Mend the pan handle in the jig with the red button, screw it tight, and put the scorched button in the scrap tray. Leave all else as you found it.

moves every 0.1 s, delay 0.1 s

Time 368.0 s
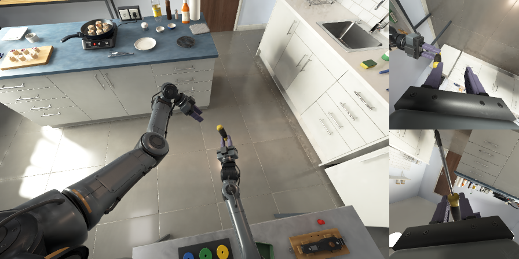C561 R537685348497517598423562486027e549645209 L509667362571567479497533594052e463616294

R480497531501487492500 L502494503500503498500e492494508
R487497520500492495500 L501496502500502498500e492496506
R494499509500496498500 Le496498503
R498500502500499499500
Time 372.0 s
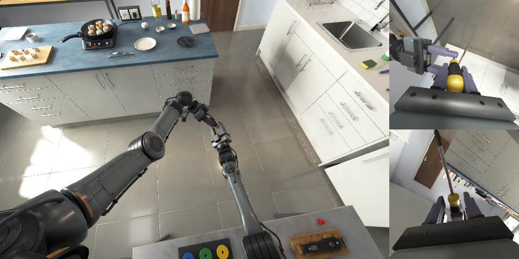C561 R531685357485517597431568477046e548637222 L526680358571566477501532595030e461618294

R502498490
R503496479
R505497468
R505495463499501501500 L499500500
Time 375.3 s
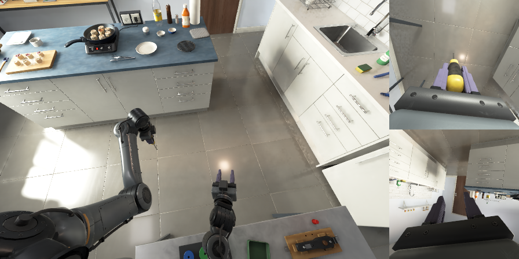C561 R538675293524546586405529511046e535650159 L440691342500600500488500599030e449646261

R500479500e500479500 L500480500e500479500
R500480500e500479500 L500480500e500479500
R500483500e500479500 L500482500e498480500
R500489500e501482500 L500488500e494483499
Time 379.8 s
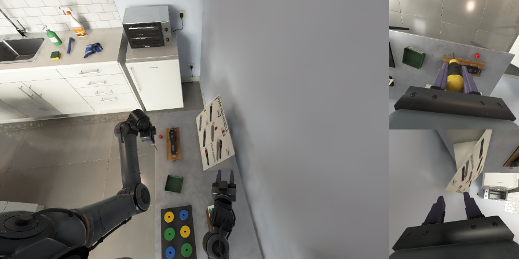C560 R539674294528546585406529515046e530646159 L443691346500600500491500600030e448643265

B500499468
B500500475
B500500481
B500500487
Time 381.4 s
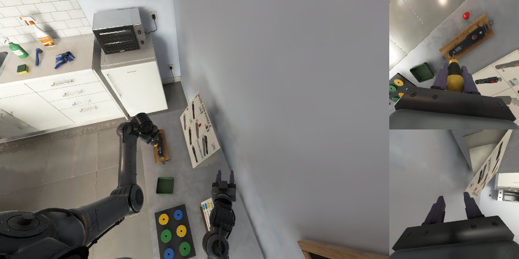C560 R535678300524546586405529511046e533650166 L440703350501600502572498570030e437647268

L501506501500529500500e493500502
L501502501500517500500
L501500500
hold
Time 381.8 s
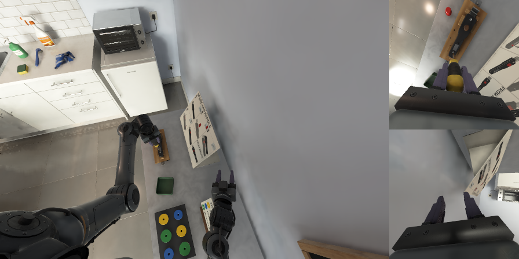C560 R535678300524546586405529511046e533650166 L440704350501600502585498553030e435647268

hold
hold
L499501500
L499503500
L499505501
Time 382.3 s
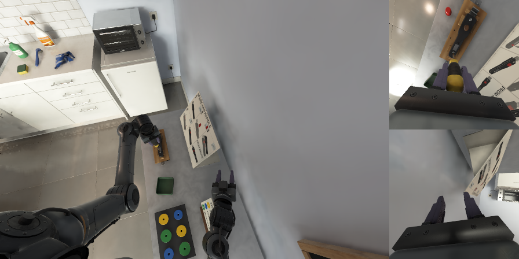C560 R535678300524546586405529511046e533650166 L440705350501600502584498554030e434648268

L500505501
L500505500
L500505500
L500505500
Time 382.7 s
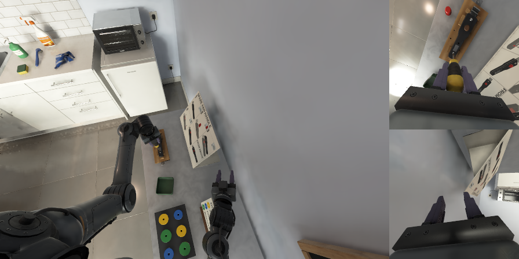C560 R535678300524546586405529511046e533650166 L440706350502600502584498554030e431647269

L500500500
L500500498
hold
hold
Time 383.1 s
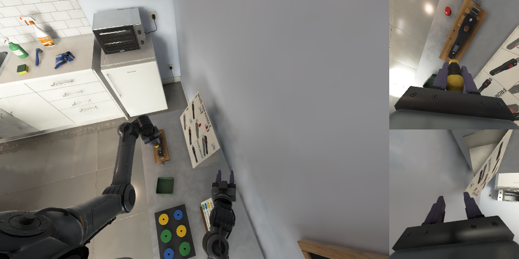C560 R535678300524546586405529511046e533650166 L439706350501600502584498554030e431648268

hold
hold
L500502500
L500504499500497500500
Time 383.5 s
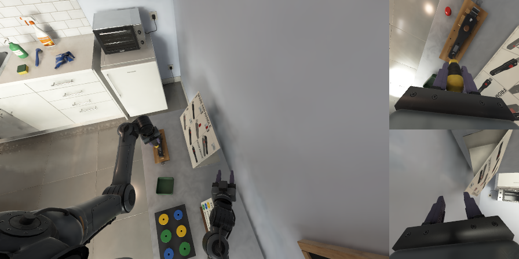C560 R535678300524546586405529511046e533650166 L439706350502600502584498554030e431647269

L500505499500485501500
L500505498500471501500
L500505498500456500500
L500504498500447500500
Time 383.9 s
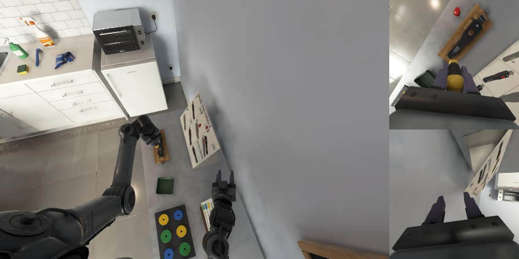C560 R535678300524546586405529511046e533650166 L439707350500600502547498588030e431648266

L501504498500443500500
L501504498500442499500
L501504498500441499500
L501503498500441499500
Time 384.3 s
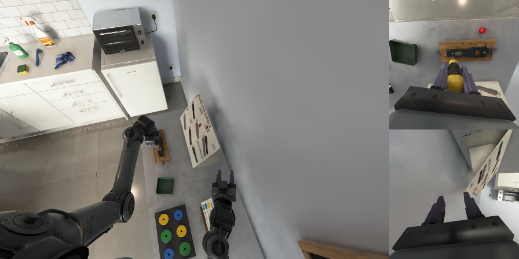C560 R535678300524546586405529511046e533650166 L439707350498600501463498593030e431650261

L502503499500441499500
L502503499501441499500
L502503500501442500500
L501503500501442500500
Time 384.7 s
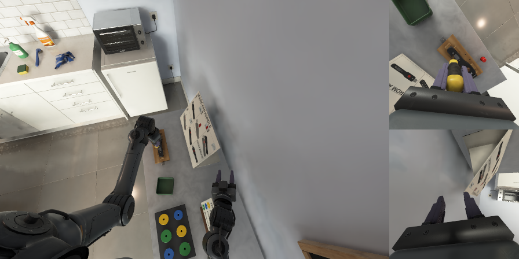C560 R535678300524546586405529511046e533650166 L440707350498600499409498541030e431650260

L500503500501441500500
L500503500501441500500
L500503500501441500500
L500503500501441501500
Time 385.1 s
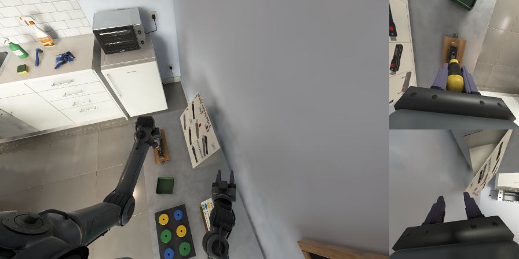C560 R535678300524546586405529511046e533650166 L440707350499600498416498446030e431650261

L500503500500442501500
L499503500500442500500
L499503499501442500500
L500503499501441500500
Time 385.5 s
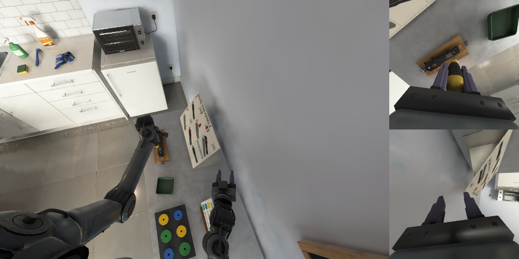C560 R535678300524546586405529511046e533650166 L440707350501600498487498401030e432649264

L500503500500441500500
L500503500500443500500
L500503499501451500500
L500503499501463500500
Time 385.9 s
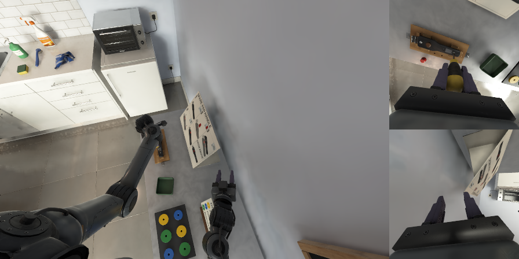C560 R535678300524546586405529511046e533650166 L440707350502600498560498420030e433647269

L500503500501479500500
L500503500501492500500
hold
hold
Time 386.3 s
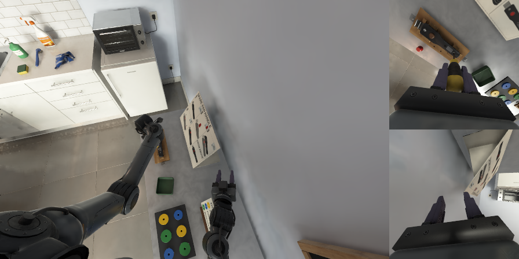C560 R535678300524546586405529511046e533650166 L440707350502600498570497428030e434647270

L500498500
L500494500501503501500
L501494500500515501500
L500497501500529500500
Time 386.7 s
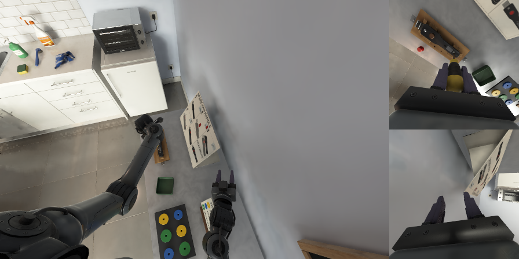C560 R535678300524546586405529511046e533650166 L440705350500600499557499418030e431647270

L501499500500543500500
L501499500500553500500
L500500500500557500500
L500500500500557499500
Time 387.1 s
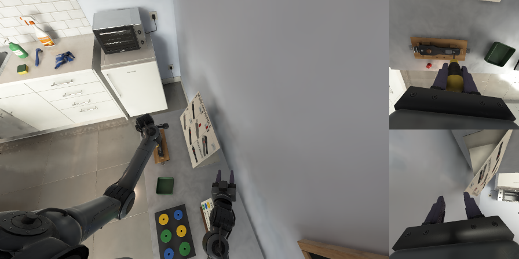C560 R535678300524546586405529511046e533650166 L440705350499600499481498402030e430649265

L500500499500557500500
L500500500500557500500
L500500500500557500500
L500500500500557499500
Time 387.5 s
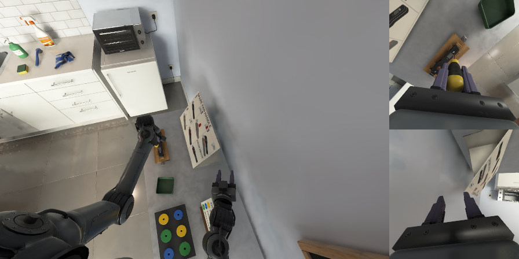C560 R535678300524546586405529511046e533650166 L440705350498600499413498451030e430650261

L500500500500557499500
L500499501501557500500
L500499500501558500500
L500500499500558500500
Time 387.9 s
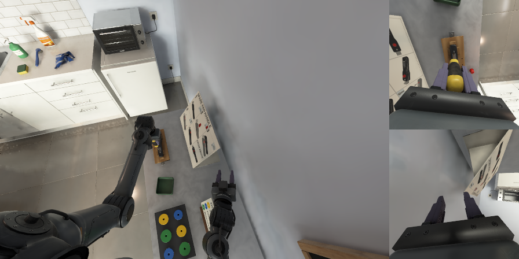C560 R535678300524546586405529511046e533650166 L440705350499600501407499536030e431650259

L500500500500557500500
L499500501500557500500
L499500500500558500500
L500500500500558500500
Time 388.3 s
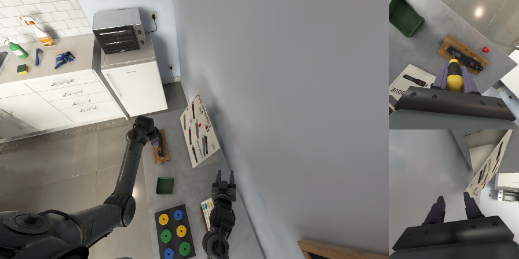C560 R535678300524546586405529511046e533650166 L439705350500600502458498591030e432650260

L501500500500557500500
L500500500500557500500
L500499500500558500500
L500499500500556500500
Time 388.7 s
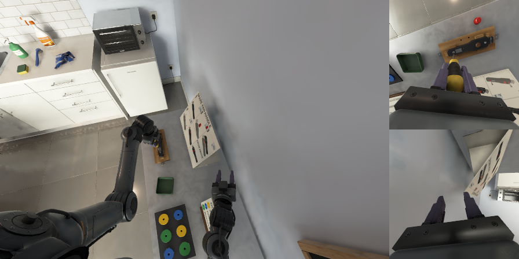C560 R535678300524546586405529511046e533650166 L440705350501600501552498585030e434649264

L500500500500548500500
L500501500500537500500
L500504501500520500500
L500507501500504500500
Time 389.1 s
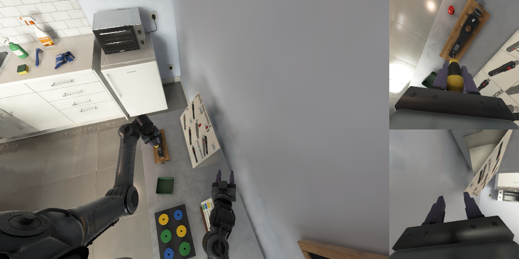C560 R535678300524546586405529511046e533650166 L440706350501600501584499554030e433648268

L499506499500486500500
L500502499500470500500
L501502499500456500500
L500502499500447500500
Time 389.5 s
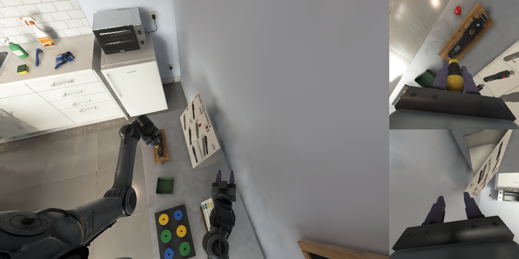C560 R535678300524546586405529511046e533650166 L439707350501600501548498588030e432649265

L500502499500442500500
L501502499500441499500
L501502499500441499500
L501502499500441499500
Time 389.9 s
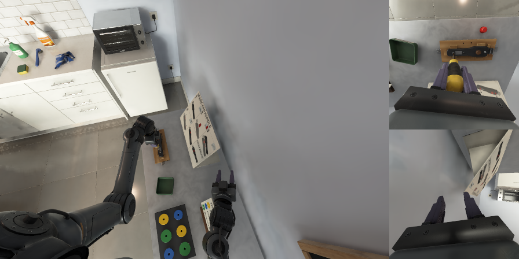C560 R535678300524546586405529511046e533650166 L439707350499600501463498593030e432650260

L501502500500441500500
L501502500500441500500
L501502500500441499500
L500502500501441499500
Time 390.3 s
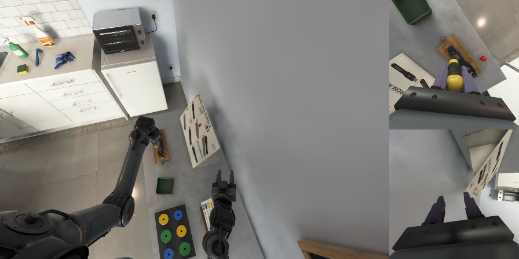C560 R535678300524546586405529511046e533650166 L440707350499600500405499531030e431650260

L501502500501441500500
L501501500501441500500
L500501500501441500500
L500501500500441500500
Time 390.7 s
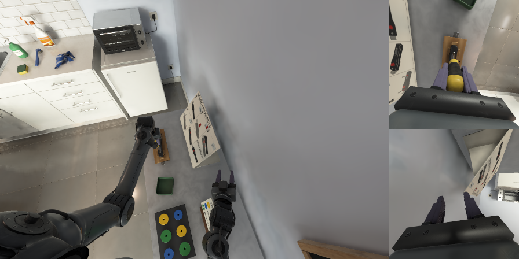C560 R535678300524546586405529511046e533650166 L440707350499600499410499456030e431650261

L500501500500441500500
L500501500501441500500
L500501500501442500500
L500501500500442500500
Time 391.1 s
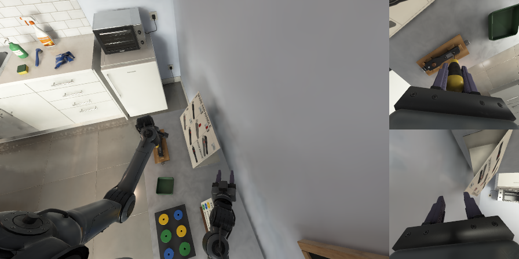C560 R535678300524546586405529511046e533650166 L440707350500600499487499401030e431649265

L500501500500441500500
L500501500500443500500
L500501499500452500500
L500501499500463500500
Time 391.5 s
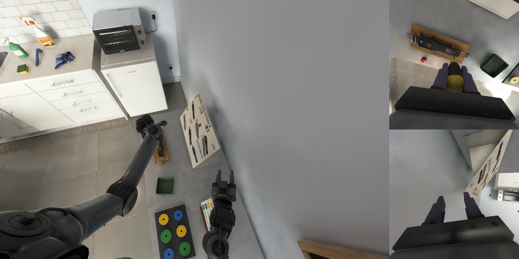C560 R535678300524546586405529511046e533650166 L440707350501600498555498416030e433647270

L500501499500479500500
L500501500500493500500
hold
hold
